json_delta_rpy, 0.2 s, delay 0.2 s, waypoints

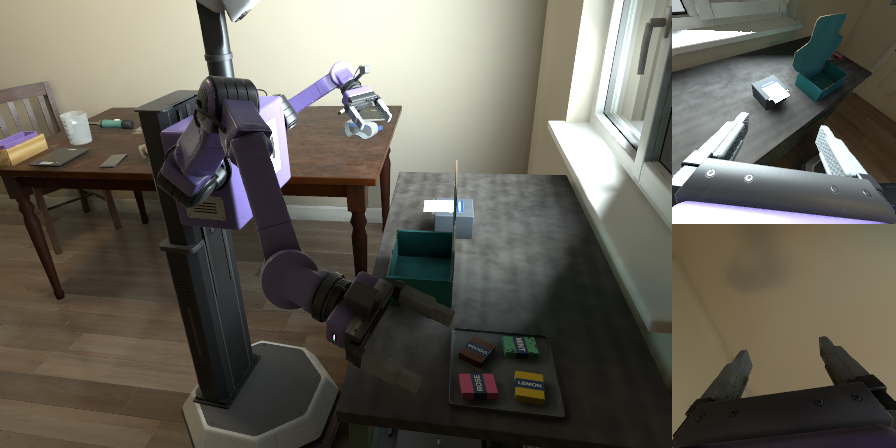R 640 -615 307, 95 -20 -24, 26 93 27, 94. L 322 411 284, 65 -52 -56, -64 -77 -2, 94. Base. Camera 705 -1115 746, -29 84 -46, 95 30 -6

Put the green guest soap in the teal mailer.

{"right": {"position": {"x": 66.0, "y": 74.3, "z": -36.7}, "rotation": {"roll": 14.0, "pitch": -10.4, "yaw": -1.3}}, "left": {"position": {"x": -0.3, "y": -0.1, "z": 0.6}}, "base": {"forward": 0.2, "left": 0.0, "turn_left": 0.0}}
